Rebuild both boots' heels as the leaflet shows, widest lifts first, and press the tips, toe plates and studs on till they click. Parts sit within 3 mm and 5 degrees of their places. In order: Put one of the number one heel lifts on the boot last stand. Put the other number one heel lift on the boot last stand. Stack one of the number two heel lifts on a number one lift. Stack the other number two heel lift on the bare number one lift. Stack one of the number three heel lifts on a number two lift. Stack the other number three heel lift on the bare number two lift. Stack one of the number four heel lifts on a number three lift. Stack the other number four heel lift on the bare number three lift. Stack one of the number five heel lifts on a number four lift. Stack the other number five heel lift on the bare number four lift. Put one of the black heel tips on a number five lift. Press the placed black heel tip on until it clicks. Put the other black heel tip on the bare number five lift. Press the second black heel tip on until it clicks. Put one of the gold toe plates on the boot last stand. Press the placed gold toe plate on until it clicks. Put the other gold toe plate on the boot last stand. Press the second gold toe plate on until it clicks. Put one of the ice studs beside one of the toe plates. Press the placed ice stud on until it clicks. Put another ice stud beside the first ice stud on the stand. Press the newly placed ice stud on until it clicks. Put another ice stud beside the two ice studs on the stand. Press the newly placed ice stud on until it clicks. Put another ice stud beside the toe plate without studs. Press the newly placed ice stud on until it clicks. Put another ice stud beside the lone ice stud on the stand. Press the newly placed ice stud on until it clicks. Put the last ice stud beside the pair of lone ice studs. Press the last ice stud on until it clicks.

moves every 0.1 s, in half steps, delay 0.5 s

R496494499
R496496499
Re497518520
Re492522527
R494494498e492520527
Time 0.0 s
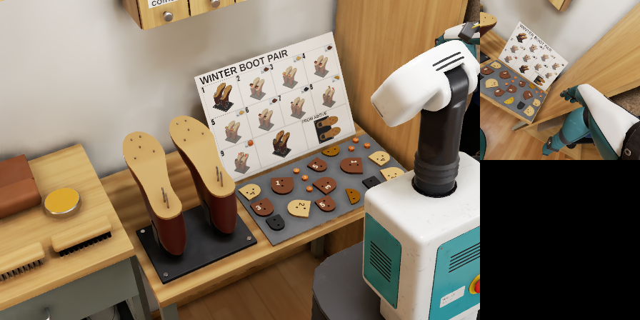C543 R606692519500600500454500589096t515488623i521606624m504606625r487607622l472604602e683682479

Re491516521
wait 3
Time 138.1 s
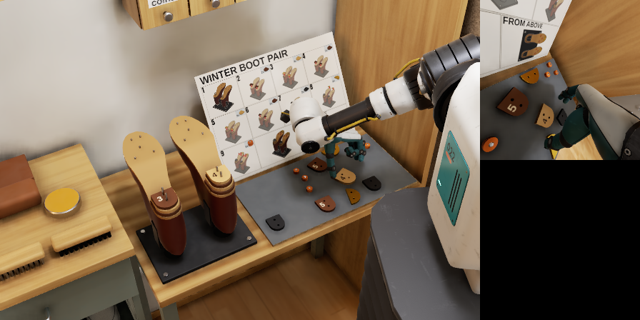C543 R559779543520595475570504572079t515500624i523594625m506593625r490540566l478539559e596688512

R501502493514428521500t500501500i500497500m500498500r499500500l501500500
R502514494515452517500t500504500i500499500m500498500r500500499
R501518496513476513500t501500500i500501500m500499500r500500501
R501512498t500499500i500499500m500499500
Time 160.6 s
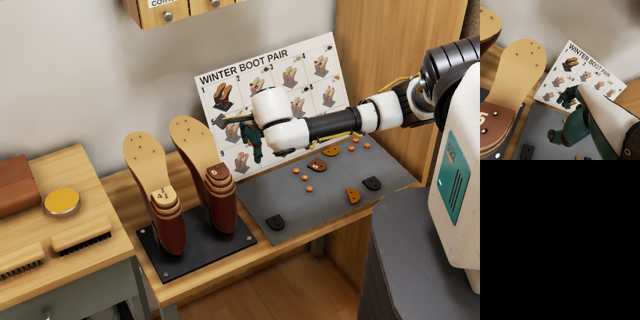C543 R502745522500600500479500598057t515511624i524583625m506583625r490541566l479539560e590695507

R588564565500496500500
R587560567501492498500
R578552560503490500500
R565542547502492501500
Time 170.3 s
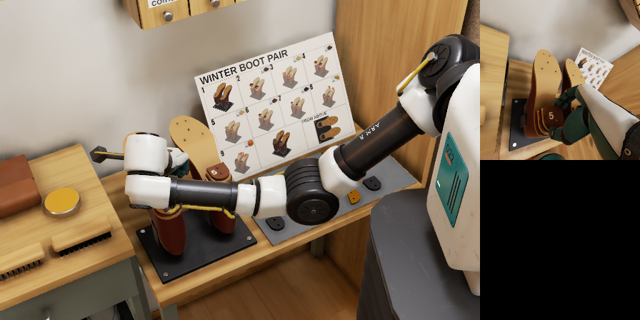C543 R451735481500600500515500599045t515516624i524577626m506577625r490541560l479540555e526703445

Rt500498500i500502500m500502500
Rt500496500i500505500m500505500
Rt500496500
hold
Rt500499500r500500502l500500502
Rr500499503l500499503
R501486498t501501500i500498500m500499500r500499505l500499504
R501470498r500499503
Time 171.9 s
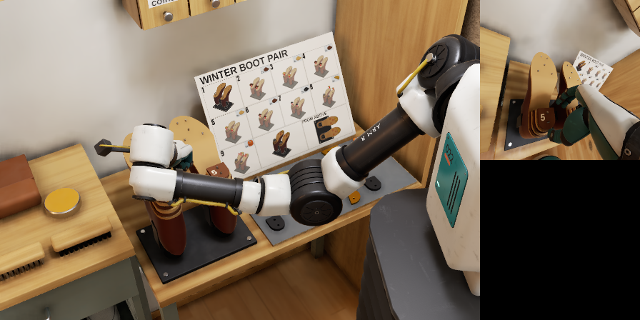C543 R455729483500600500509500600053t515513625i524580626m506581626r490540566l478539559e527704446

R617532540500480500500
R603558531500486500500
R586586520501488498500
R570606512500488500500
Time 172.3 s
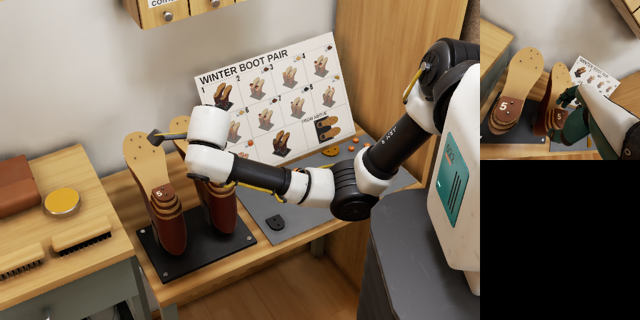C543 R476728492500600500483500599052t515513625i524580626m506581626r490540566l478539559e547716458

R557620509500486500500
R545626508500484500500
R536626506500484500500
R526624503500488500500
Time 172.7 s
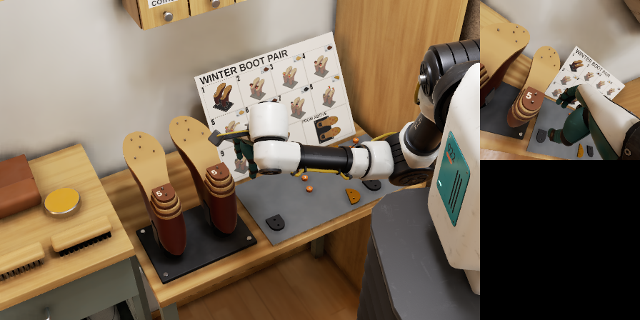C543 R500740501500600500468500595052t515513625i524580626m506581626r490540566l478539559e585715482

R514606501500492500500
R506580499
R498546499
R498522499
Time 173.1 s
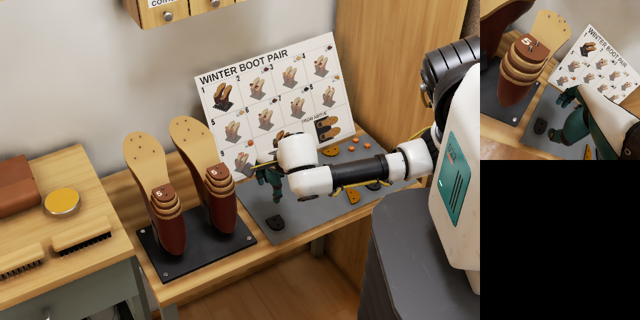C543 R510765503500600500459500591052t515513625i524580626m506581626r490540566l478539559e601713480

hold
hold
hold
hold
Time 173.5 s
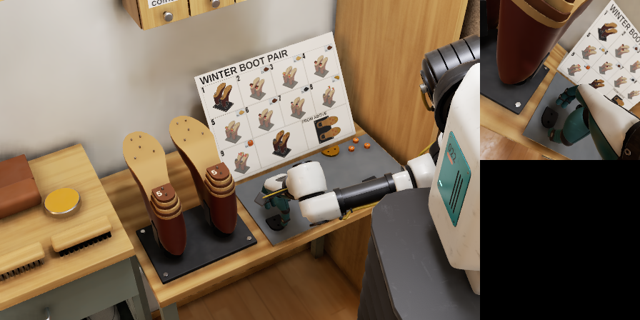C543 R512781504500600500455500589052t515513625i524580626m506581626r490540566l478539559e602715475

R497498498
R494500498
hold
R497498498
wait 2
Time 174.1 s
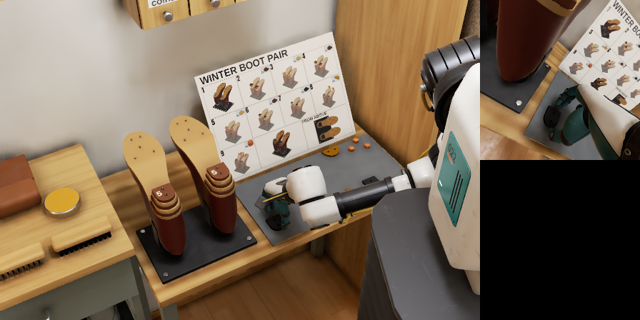C543 R512783504500600500455500590052t515513625i524580626m506581626r490540566l478539559e602716474

R498504499
R498512499
R500516497
R500518497t500504500i500497500m500496500
R498514499m500497499r500501499
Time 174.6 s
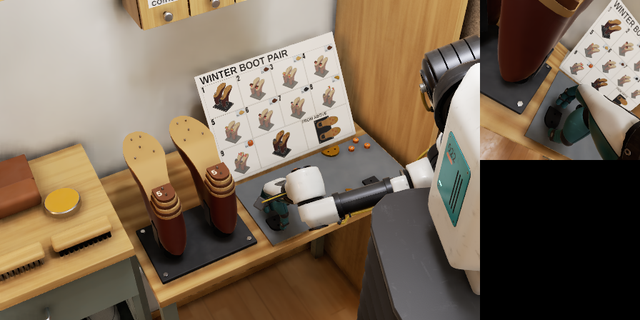C543 R512783503500600500455500590052t515513625i524580626m506581626r490540566l478539559e601716473

R498508499m500497500r500501500
R498502499t500504499i500497499m500498499
R500502497m500498500r500500498l501500498
Rt500504500r500500497
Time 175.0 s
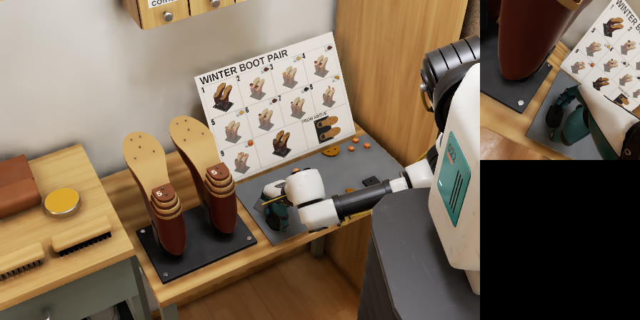C543 R512786503500600500455500590052t515513625i524580626m506581626r490540566l478539559e600716473

Rt500504500i500499500m500498500l501500497
R498504499i500499500r500500497
R498506499i500498500m500498500r500501498l500501498
R500500497
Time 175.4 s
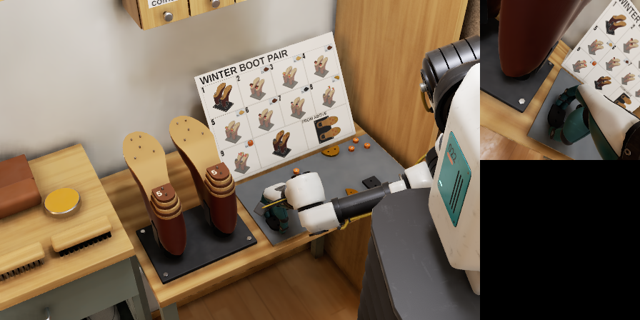C543 R512788503500600500455500589045t515516624i524576625m506577625r490541566l478539559e600717472

R501492498t501504500
R500482500t501504500m500498500
R498476499
R500480497
R500486497t500504499i499497500m500497499
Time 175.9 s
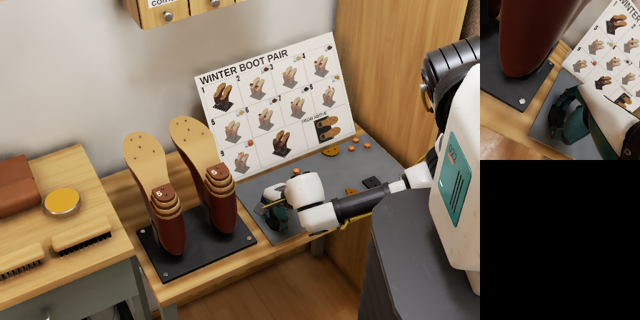C543 R511788503500600500455500589042t514518624i524575625m506575625r490541561l479540556e600717472

hold
hold
hold
R497476498
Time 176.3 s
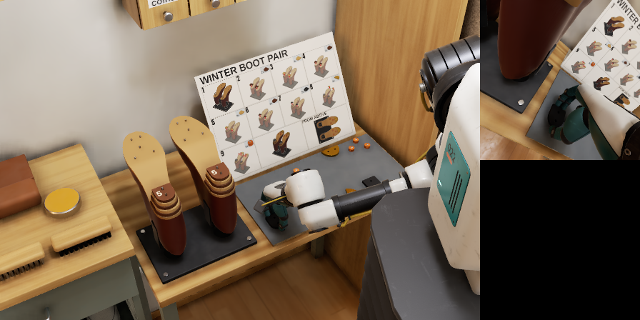C543 R512785504500600500456500590041t515519624i524575625m506575625r490541561l479540555e601716473

R494450498
R487416497500498500500
R477394497500496500500
R471380498500498500500
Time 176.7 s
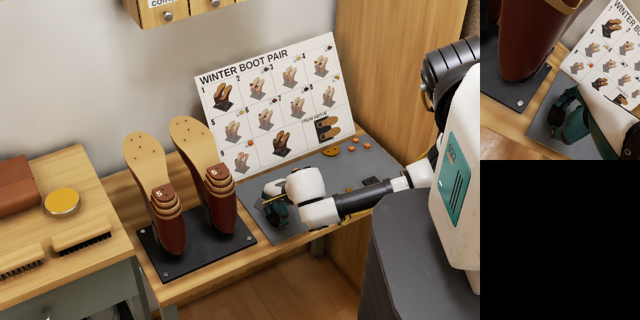C543 R512784503500600500455500590041t515518624i523574625m506574625r490541561l479540555e601716473

R468374498
R467372497501506498500
R461372494501510498500
R450384488498512499500
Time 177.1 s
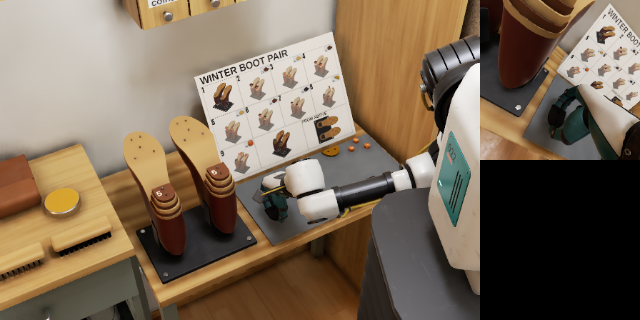C543 R511775503500600500455500589041t515518624i523574625m506574625r490541561l479540555e602714477

R436396484498510499500
R416418477501502498500
R404442472501492498500
R413468471500488500500
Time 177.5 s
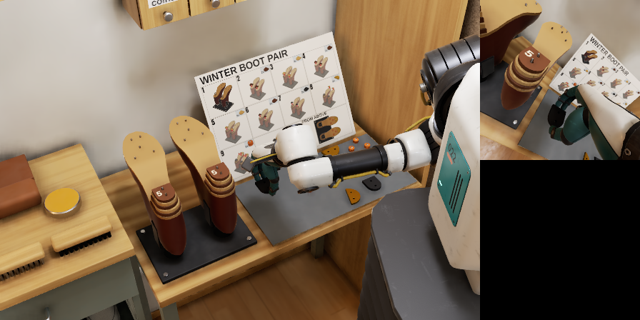C543 R505751503499600500455499590041t515518624i523574625m506574625r490541561l479540555e597710488

R438490479500490500500
R468510489500494500500
R490520497
R501516498
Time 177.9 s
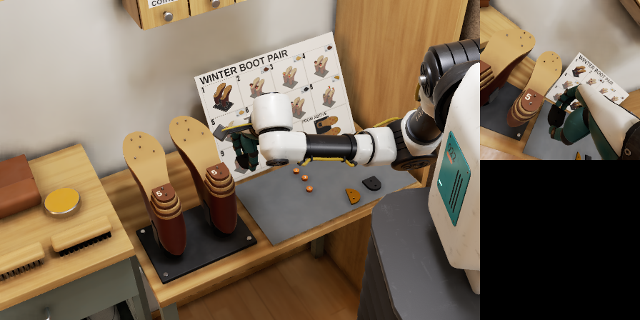C543 R493730501500600500461500592041t515518624i523574625m506574625r490541561l479540555e577714484

R502508497
hold
hold
hold
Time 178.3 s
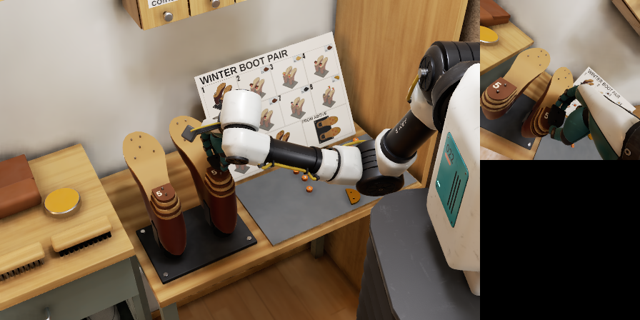C543 R479728497501600500454501589041t515518624i523574625m506574625r490541561l479540555e562717473

hold
hold
Rt499505500i501498500m500499500
hold
